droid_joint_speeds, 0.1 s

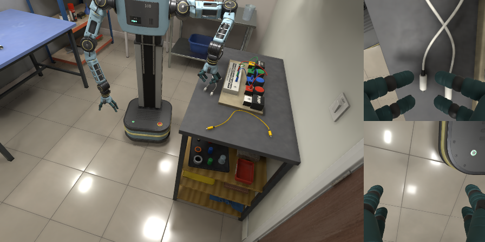R joints 19 30 -102 47 -137 19 150, 203 -291 449, 0 0 -100, 0 100 0, 112, tips 19 -66 131, 19 66 131, -19 66 131, -19 -66 131. L joints 34 99 -54 118 87 -69 -91, 347 434 895, 0 1 -100, 39 92 0, 23, tips 19 20 109, 19 -20 109, -19 -19 109, -19 20 110. Torso joints 714. Base. Camera 1396 249 1612, -70 4 -72, -4 99 9

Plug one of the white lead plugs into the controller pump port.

[0.00, 0.00, 0.00, 0.00, 0.00, 0.00, 0.00, 0.00, 0.000, 0.000, 0.000, 0.000, 0.000, 0.000, 0.000, 0.000, 0.000, 0.000, 0.000, 0.000, 0.00, 0.00, 0.00, 0.00, 0.00, 0.00, 0.00, 0.79, 0.000, 0.000, 0.000, 0.000, 0.000, 0.000, 0.000, 0.000, 0.000, 0.000, 0.000, 0.000, 0.000, 0.000, 0.000, 0.00]
